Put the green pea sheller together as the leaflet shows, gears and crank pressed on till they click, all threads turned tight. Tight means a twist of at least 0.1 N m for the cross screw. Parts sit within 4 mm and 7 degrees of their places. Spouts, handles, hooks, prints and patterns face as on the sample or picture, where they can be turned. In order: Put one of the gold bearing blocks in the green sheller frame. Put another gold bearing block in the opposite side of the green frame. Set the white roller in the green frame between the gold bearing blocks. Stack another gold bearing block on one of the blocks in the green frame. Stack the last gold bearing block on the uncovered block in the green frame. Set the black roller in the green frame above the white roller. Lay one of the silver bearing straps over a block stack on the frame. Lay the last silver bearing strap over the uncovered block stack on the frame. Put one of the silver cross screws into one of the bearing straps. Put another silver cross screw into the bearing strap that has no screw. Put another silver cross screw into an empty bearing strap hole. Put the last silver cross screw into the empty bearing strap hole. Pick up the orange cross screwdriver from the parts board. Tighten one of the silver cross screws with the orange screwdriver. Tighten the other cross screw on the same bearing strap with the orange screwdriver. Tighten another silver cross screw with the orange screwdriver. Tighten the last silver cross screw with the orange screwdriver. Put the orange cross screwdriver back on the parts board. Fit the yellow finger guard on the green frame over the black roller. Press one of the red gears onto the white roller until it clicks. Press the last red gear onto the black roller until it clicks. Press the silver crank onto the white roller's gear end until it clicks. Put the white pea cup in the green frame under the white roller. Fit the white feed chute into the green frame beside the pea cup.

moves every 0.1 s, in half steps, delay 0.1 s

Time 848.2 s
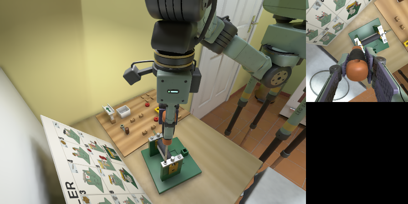C538 R508562306500600500519500598031e553532378

R498508499500574500500
R498508499500570500500
R498500499500488500500
hold
hold
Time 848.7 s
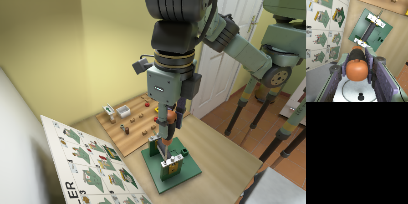C538 R507562306500600500546500589031e553532378

hold
hold
R500482500
R499464502500492500500
R497464510500458500500
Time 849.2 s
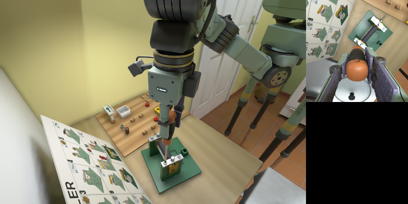C538 R507559306500600500545500589031e554531376

R492480521500426500500
R487492525500408500500
R489498526500402500500
R490500524500402500500
R490500524500400500500
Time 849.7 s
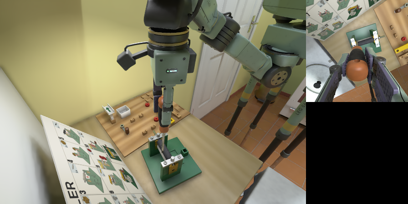C538 R505555312500600500472500596031e553531379

R487500525500400500500
R487500525500400500500
R489500526500400500500
R489500526500400500500
R489500526500402500500
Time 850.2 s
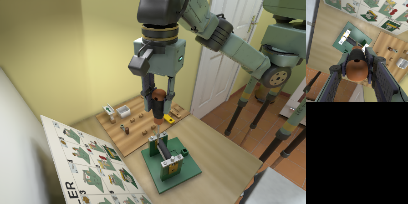C538 R502556319500600500405500532031e551533385

R490500524500400500500
R490500524500400500500
R489500526500400500500
R488500523500406500500
R489500522500412500500
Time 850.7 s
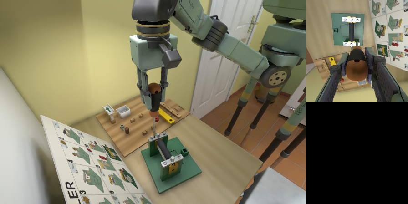C538 R498556327500600500424500435031e549535390

R493502516500432500500
R496504511502456501500
R499504506502476501500
hold
hold
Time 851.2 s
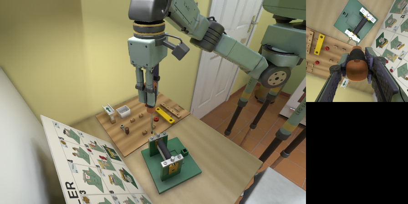C538 R497556329500600500453500412031e548536392

R498508499
R498516499
R500518500
R500514500
R500510500
